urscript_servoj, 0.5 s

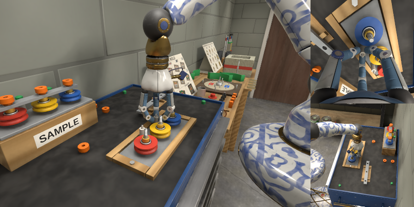R joints 25 37 61 108 -38 59 -69, 465 155 40, 0 0 -100, -53 85 0, 13, tips 0 -14 147, 13 7 147, -14 8 146. Torso joints 574. Base. Camera 234 569 295, 45 -79 -41, -87 -50 1
servoj([0.4385, 0.6397, 1.0689, 1.8779, -0.6584, 1.0279, -1.2129])
rq_move(231)
set_thumb([0.000, -0.014, 0.147])
set_index([0.013, 0.007, 0.147])
set_middle([-0.014, 0.008, 0.146])
set_torso([0.574])
set_base([0.000, 0.000, 0.0000])

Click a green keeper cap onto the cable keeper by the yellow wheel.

servoj([0.4684, 0.6338, 1.1011, 1.8194, -0.6492, 1.0943, -1.2250])
rq_move(206)
set_thumb([0.000, -0.022, 0.147])
set_index([0.019, 0.010, 0.147])
set_middle([-0.019, 0.011, 0.146])
set_base([0.000, 0.000, 0.0002])
